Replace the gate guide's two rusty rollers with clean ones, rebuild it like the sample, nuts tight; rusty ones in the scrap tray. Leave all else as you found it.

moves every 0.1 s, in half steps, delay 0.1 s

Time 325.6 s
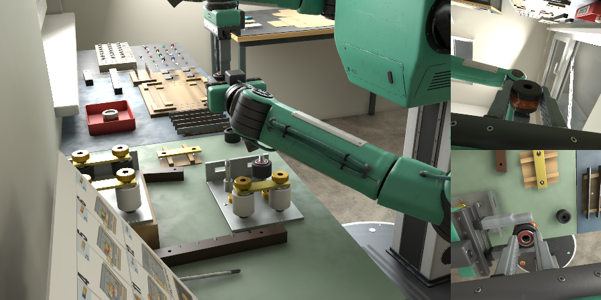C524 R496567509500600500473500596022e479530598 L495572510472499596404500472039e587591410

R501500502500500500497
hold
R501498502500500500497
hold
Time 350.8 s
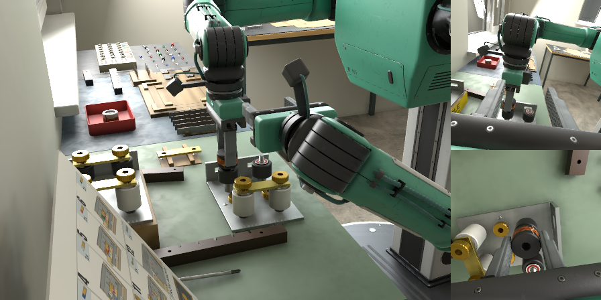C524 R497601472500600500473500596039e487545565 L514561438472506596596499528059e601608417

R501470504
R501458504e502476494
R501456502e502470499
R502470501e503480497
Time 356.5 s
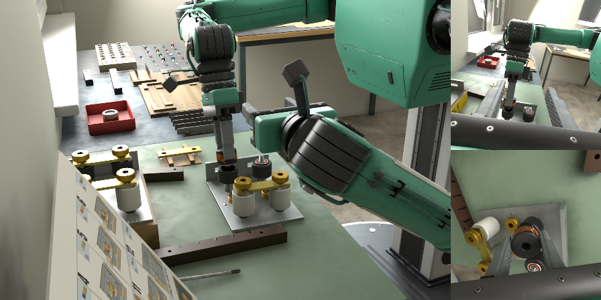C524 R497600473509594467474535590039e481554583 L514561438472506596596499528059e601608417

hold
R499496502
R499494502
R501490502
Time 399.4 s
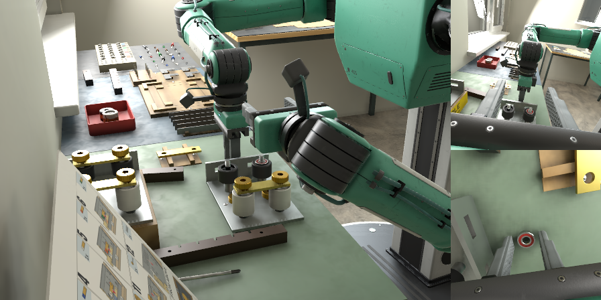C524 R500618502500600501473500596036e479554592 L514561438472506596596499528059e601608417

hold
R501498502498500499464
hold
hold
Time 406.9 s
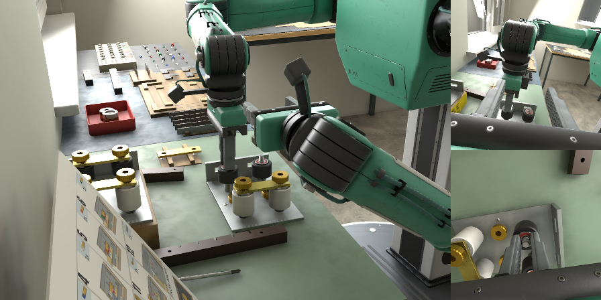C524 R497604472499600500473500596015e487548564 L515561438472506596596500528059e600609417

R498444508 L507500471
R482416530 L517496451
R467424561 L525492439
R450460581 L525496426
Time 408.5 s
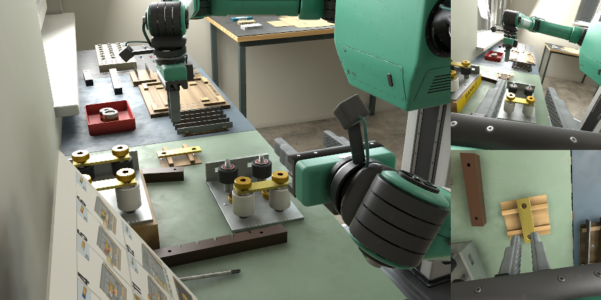C524 R469595515500600500473500596015e477543607 L524561404472506596596499528059e605595406

hold
L501498504
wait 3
R503552503500500500525
R507600504
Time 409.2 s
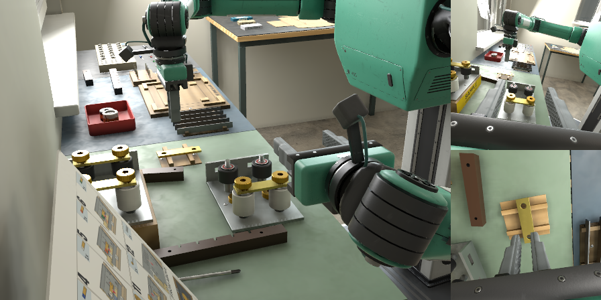C524 R469595515500600500473500596015e477542607 L524561404472506596596499528059e605595406

R505594506
R501560504
R501536502
R502524501
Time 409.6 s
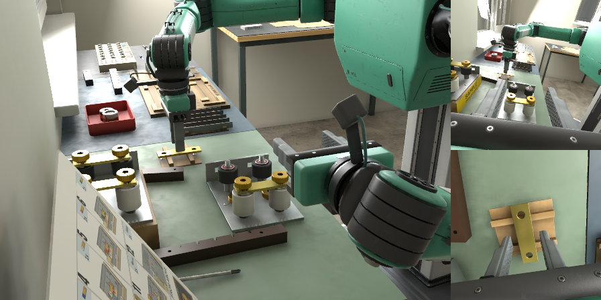C524 R469614515500600500473500596040e477552608 L524561404472506596596499528059e605595406

R502512501
R501504502
hold
hold
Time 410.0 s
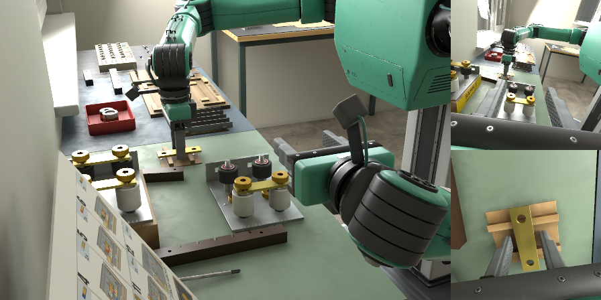C524 R470617515500600500473500596040e477554607 L524561404472506596596499528059e605595406

R501498502500500500477
hold
hold
hold
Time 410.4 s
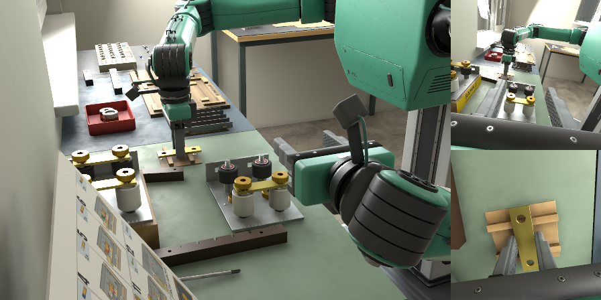C524 R470617515500600500473500596025e477554607 L524561404472506596596499528059e605595406

R501496502
R501488502e499492496
R499478502e499482498
R499464502
R504448499
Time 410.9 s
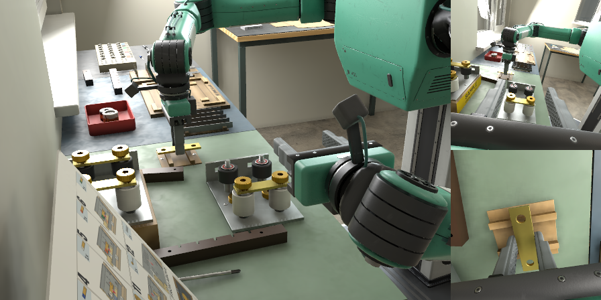C524 R469614515500600500473500596025e477552607 L524561404472506596596499528059e605595406

R519426485
R536410465
R556426440
R574454422e508478421
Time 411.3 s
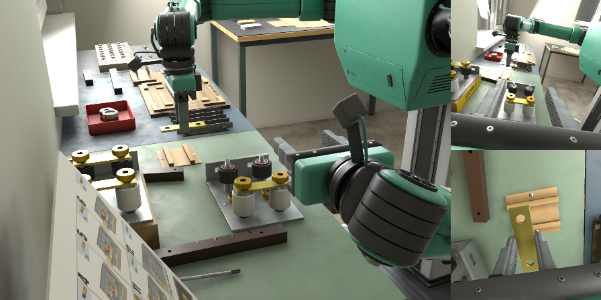C524 R477597507500600500473500596025e477544600 L524561404472506596596499528059e605595406

R581476414e513484410
R583486413e519490405
R586494411498500499500e524500401
R583498415e529500406
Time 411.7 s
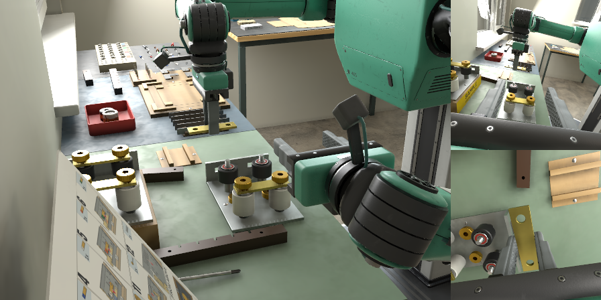C524 R492593490500600501473499596025e480541585 L524561404472506596596499528059e605595406

R570508429
R552516445
R528510471
hold
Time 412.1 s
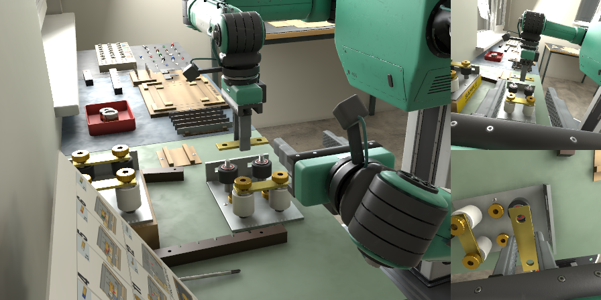C524 R506596475500600500473500596025e486542567 L524561404472506596596499528059e605595406

hold
hold
R502508501 Le497492503
R502520501
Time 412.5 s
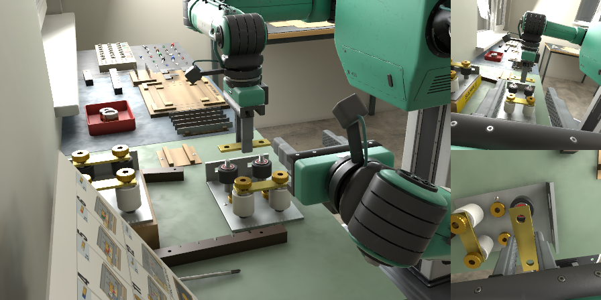C524 R506596475500600500473500596025e486543566 L524561404472506596596499528059e605595406

R501530502
R499536504
R499524502
R501510502
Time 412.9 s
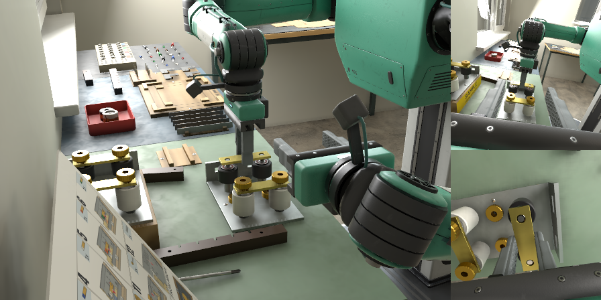C524 R506604475500600500473500596025e486546566 L524561404472506596596499528059e605594406

hold
R501498502
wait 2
R501498502
R501500502
R501504502
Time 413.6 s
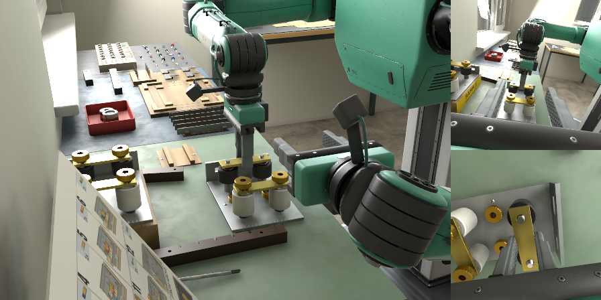C524 R506604475500600500473500596025e486547566 L524561404472506596596499528059e605594406

R502504501
hold
R501500502
hold
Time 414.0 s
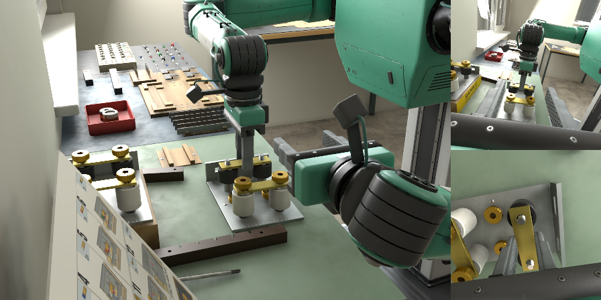C524 R506605475500600500473500596025e486547565 L524561404472506596596499528059e605594406

hold
R501500502500500500515
hold
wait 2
R501480502
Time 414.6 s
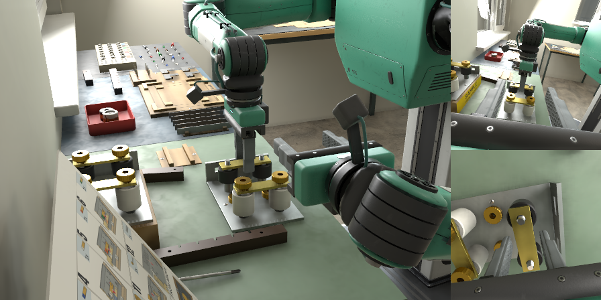C524 R506606475500600500473500596040e486547565 L524561404472506596596499528059e605594406

R501446502
R504432499500476500500
R512444495500432500500e507472485
R520464489499404502500e510480480 Le496498499
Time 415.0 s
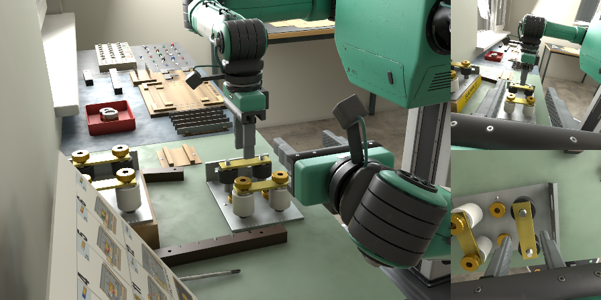C524 R506597474500600500466500594040e486543565 L524561404472506596596499528059e605594406

R524476482499396502500e515488473
R530486478500394500500e518496468
R533490475500392500500e518498468 Le494496500
R530498478499394502500e518502470
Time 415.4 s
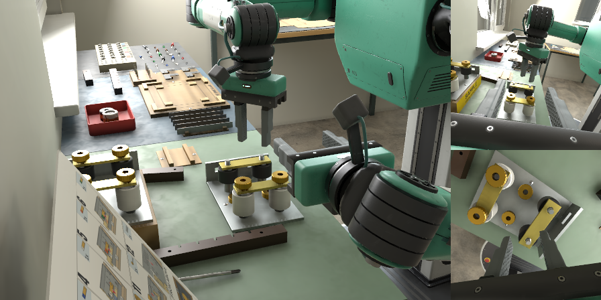C524 R511591470500600500410500544040e489539560 L524561404472506596596499528059e605595406

R526502483498394501500e514506475 Le498494501
R521510487500394500500e513514479
R511512493500394500500e509512486 Le498492501
R505514497500418500500e505510491
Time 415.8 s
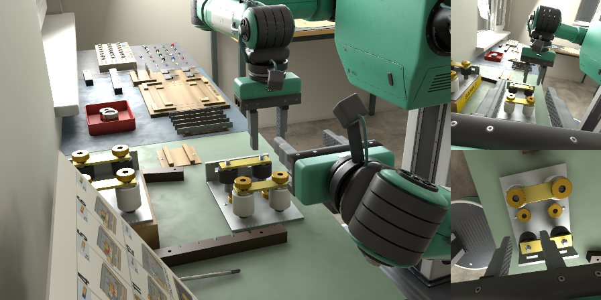C524 R517592466500600500406500465040e492540555 L524561404472506596596499528059e605595406

R504502501498460501500e501506498
R503502503
R499498502500500500500
hold
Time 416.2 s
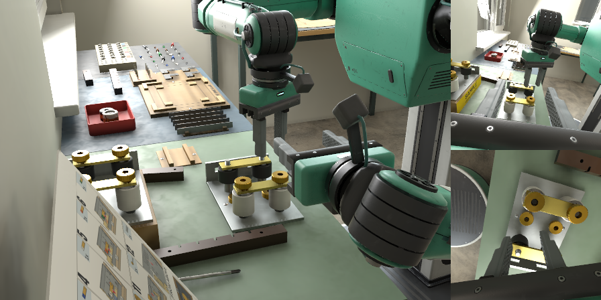C524 R517594465500600500425500433040e492542555 L524561404472506596596499528059e605594406

hold
R502508501
R502524499
R502550499
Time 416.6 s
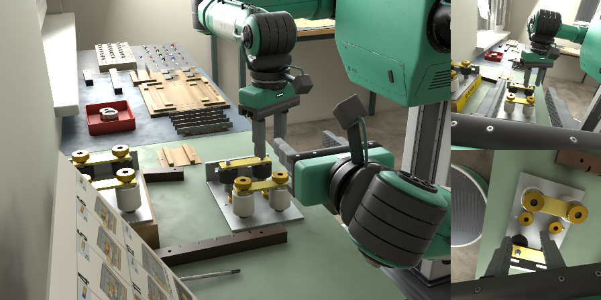C524 R517595465500600500425500434040e492543554 L524561404472506596596499528059e605594406

R502570501
R499576502e503536497
R499570502
R501550502
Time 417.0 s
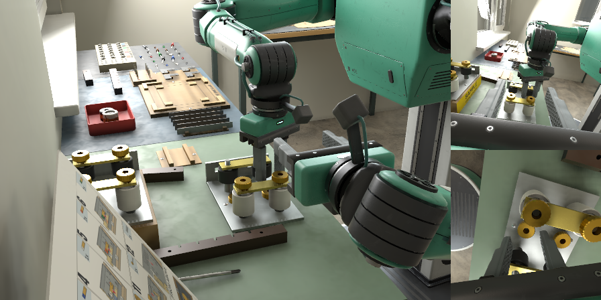C524 R517609464500600500425500434040e493550554 L524561404472506596596499528059e605594406

R501528502
R501512502
hold
hold
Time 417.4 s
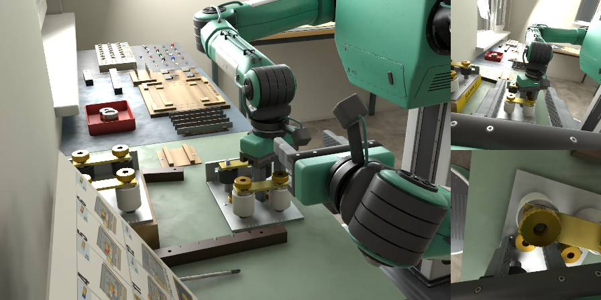C524 R517617464500600500425500434040e493554554 L524561404472506596596499528059e605594406

hold
R501498502500500500460
hold
hold
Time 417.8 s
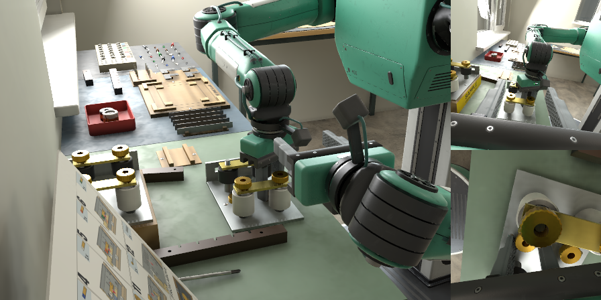C524 R517617464500600500425500434029e493554554 L524561404472506596596499528059e605594406

hold
R501492502
R501484502
R499464502
R499438502
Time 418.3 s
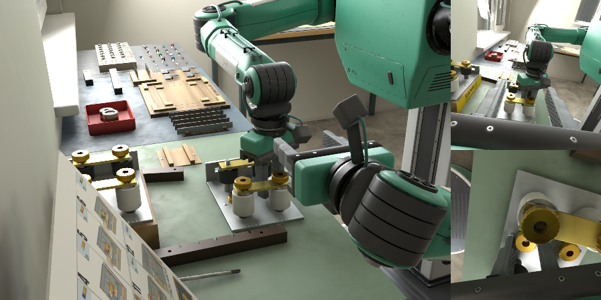C524 R517615464500600501425500434029e493553554 L524561404472506596596499528059e605594406

R501418502
R503410503e499452496
R500420506500474500500e501456498
R498440512498428501500e496470507
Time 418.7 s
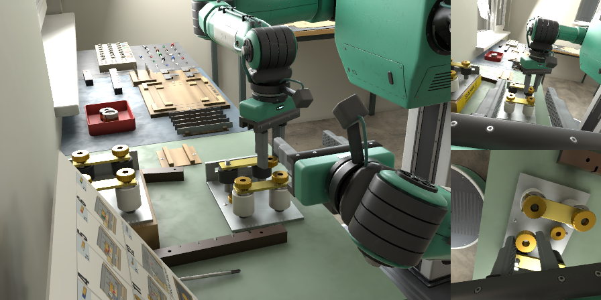C524 R517597464500600500427500432029e492545554 L524561404472506596596499528059e605594406

R496458520498396501500e491484516
R494466527500386500500e490484518
R494472534502384501500
R493476536499384502500
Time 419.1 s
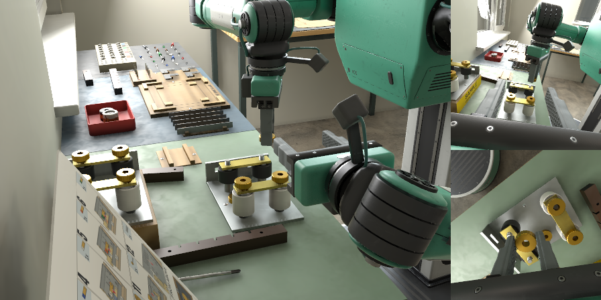C524 R516589469500600500495500400029e491539557 L524561404472506596596499528059e605594406

R494482534498384501500
R494490532500386500500e489498522
R494496525500386500500e490502518
R497506518499386502500e494510513
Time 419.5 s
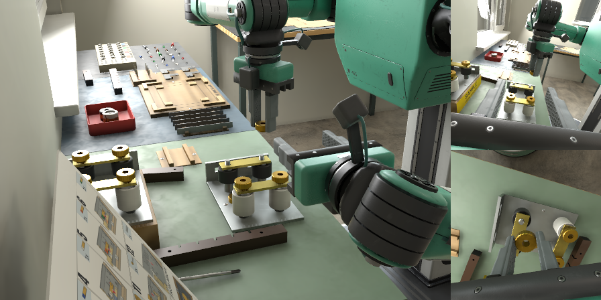C524 R515586476500600500574500432029e487539563 L524561404472506596596499528059e605595406

R499510510499412502500e496510505 Le496498501
R501504504500456500500
R501496502
hold
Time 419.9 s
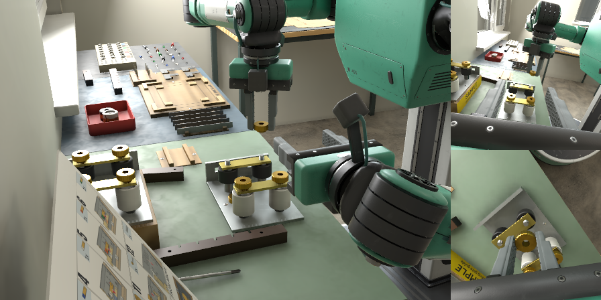C524 R514587477500600500597500478029e486540565 L524561404472506596596499528059e605594406

hold
R501520502
R501544502
R499550502
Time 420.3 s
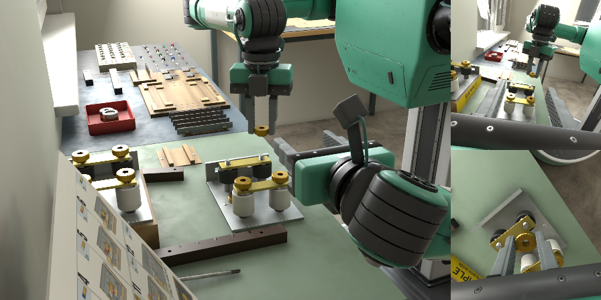C524 R514591477500600500597500477029e486542565 L524561404472506596596499528059e605594406

R499544502
R501534502
R501524502500508500500
R501512502500550500500
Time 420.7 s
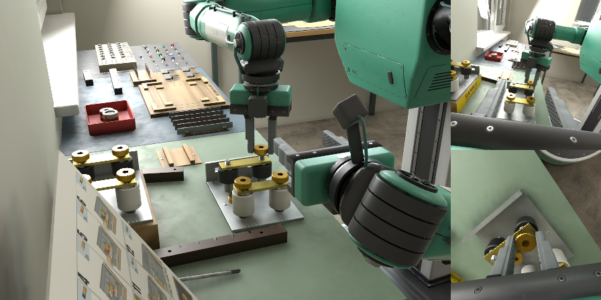C524 R514600477500600500597500477029e486547566 L524561404472506596596499528059e605594406

R499504502500594500500e500500500
R499504502500614500500
R499504502500618500500
R499504502501620498500
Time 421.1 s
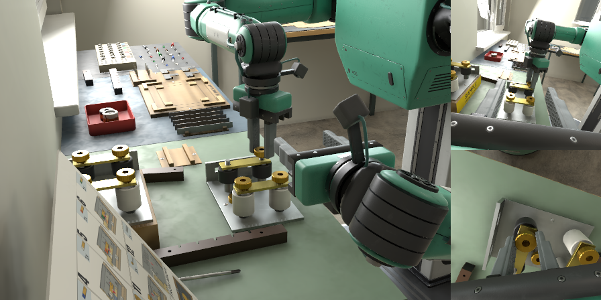C524 R514600477500600500561500420029e486548565 L524561404472506596596499528059e605595406

R499504504501622498500
R499504504500620500500e499502502
R499504504500620500500
R499504504501620498500
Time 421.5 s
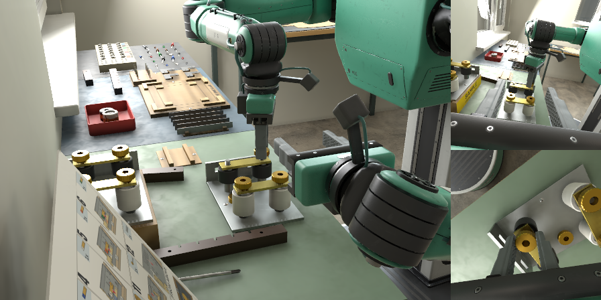C524 R514601477500600500475500403029e486549565 L524561404472506596596499528059e605595406

R499504504501618498500
R499504504501620498500
R499504504501620498500e503508497
R499504504501618498500
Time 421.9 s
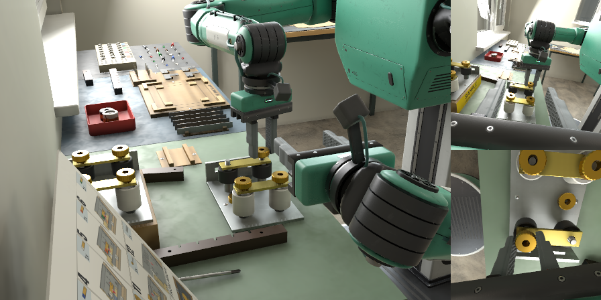C524 R514601477500600499409500459029e486551566 L524561404472506596596499528059e605595406

R501502504501620498500
R501502504502622499500e501508498
R501502504501620498500
R501502504501620498500
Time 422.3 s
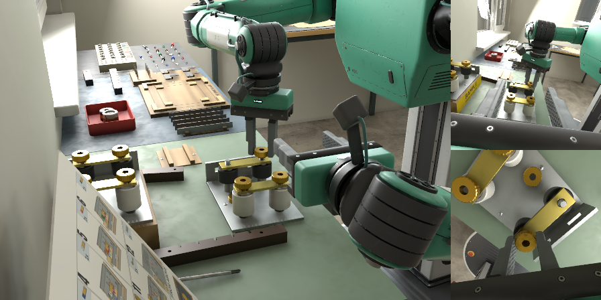C524 R514601477499600499411500546029e487552565 L524562404472506596596499528059e605594406

R501502504501618496500
R501502504501620496500e502514499
R501502504501620498500
R501502504500620500500
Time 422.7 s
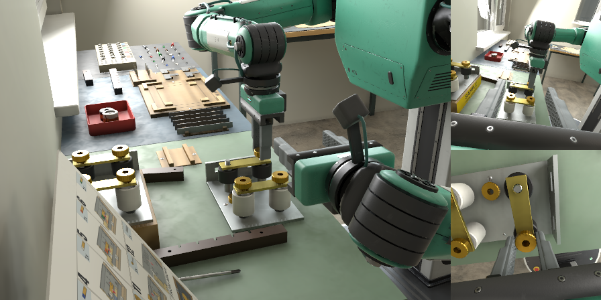C524 R514601477500600500481500598029e487554565 L524561404472506596596499528059e605594406

R501502504501620498500e503514497
R501502504501620498500
R501502504500610500500
R501502504500570500500
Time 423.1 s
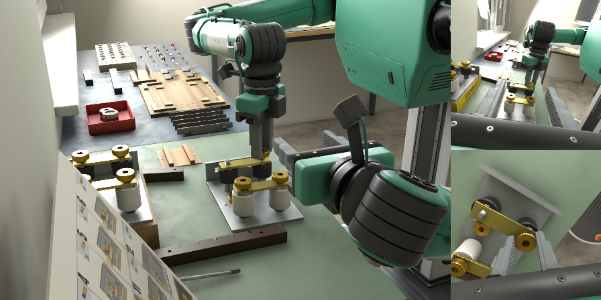C524 R514601477500600500564500577029e487557565 L524561404472506596596499528059e605594406

R501502502500526500500
hold
hold
R501498502
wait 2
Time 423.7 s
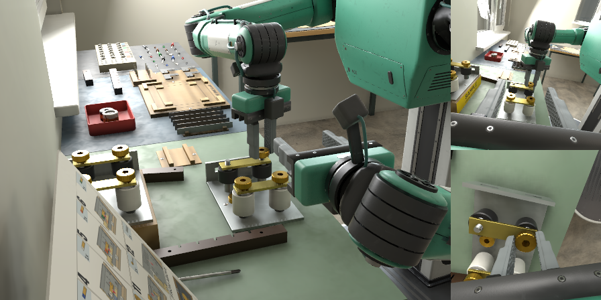C524 R514601477500600500579500562029e488558565 L524561404472506596596499528059e605594406

hold
R501500502500450500511
R499502504500402500500
R499502504500386500500
R499502504500382500500e498486501
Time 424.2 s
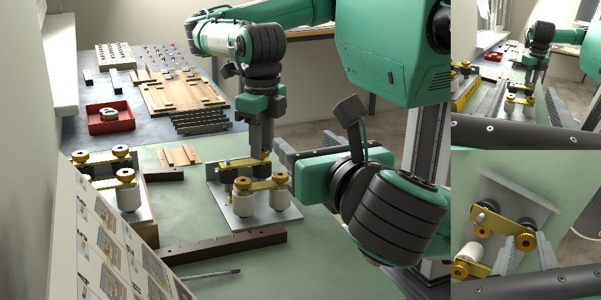C524 R514601477500600500552500586029e487558565 L524561404472506596596499528059e605594406

R501502502499382502500
R501498502498382501500
R501498502500382500500
R501498502500382500500e499484498
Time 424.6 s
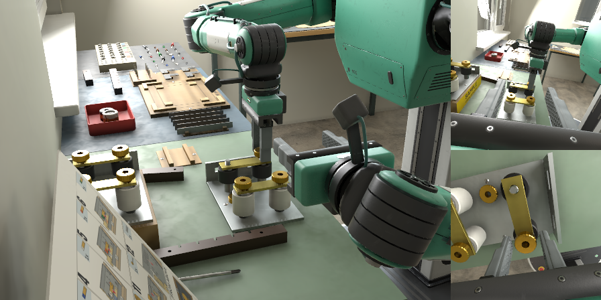C524 R514601477500600500465500594040e487555566 L524561404472506596596499528059e605594406

R502498501499382502500
R499496502499384502500
R501498502500382500500
R501498502500382500500e500490500
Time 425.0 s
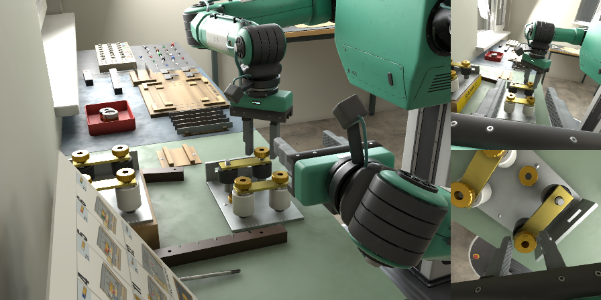C524 R514601477500600500405500532040e487553565 L524561404472506596596499528059e605595406

R501498502498384501500
R501498502498384501500
R501498502499382502500
R501496502499380502500e501492496
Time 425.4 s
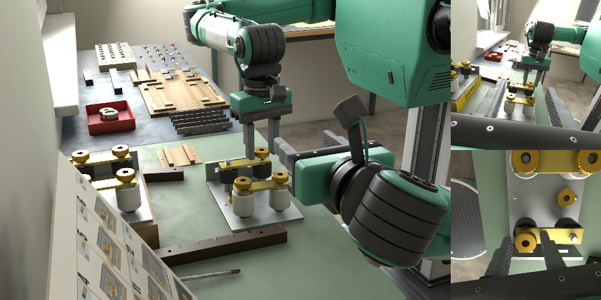C524 R514601477500600500416500446040e486551566 L524561404472506596596499528059e605594406

R501498502499384502500
R501498502499384502500
R501498502500382500500e501494496
R501498502500384500500
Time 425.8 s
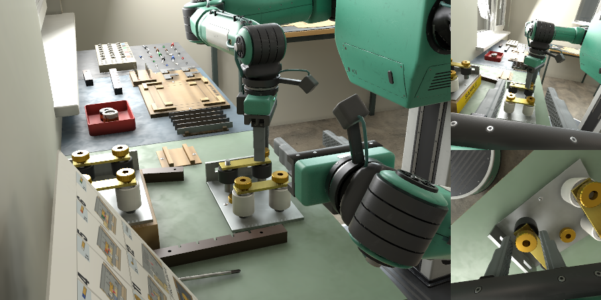C524 R514601477500600500490500401040e486550566 L524561404472506596596499528059e605594406

R501498502498384501500
R501498502498382501500e501496498
R499498502499382502500
R500498500499392502500
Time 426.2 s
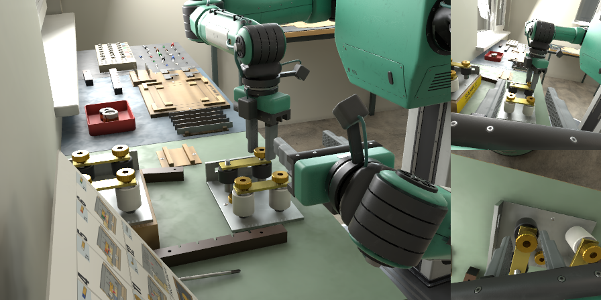C524 R514601477500600500571500430040e486549566 L524561404472506596596499528059e605594406

R502498501500432500500
R501498502500476500500
hold
hold
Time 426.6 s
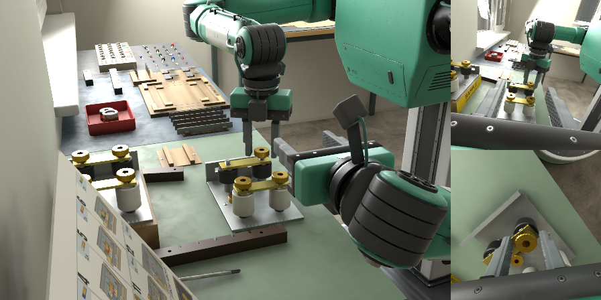C524 R514601477500600500597500475040e486549565 L524561404472506596596499528059e605594406

R501498502500550500481e500496500
R501498502500600500500
R499498502500616500500
R499498502501618498500
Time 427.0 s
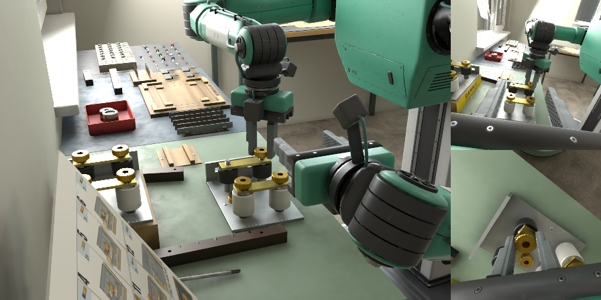C524 R514601477500600500581500442029e486548565 L524561404472506596596499528059e605594406

R499498502501620498491e500502500
R499498502500618500500
R499498504500618500500
R499498504500620500500
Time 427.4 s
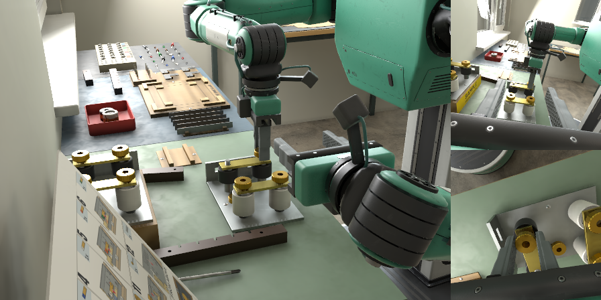C524 R514601477500600500506500400029e486549565 L524561404472506596596499528059e605595406

R499498504500620500500
R499498504500618500500
R499498504501620498500e503506497
R499498504501620498500
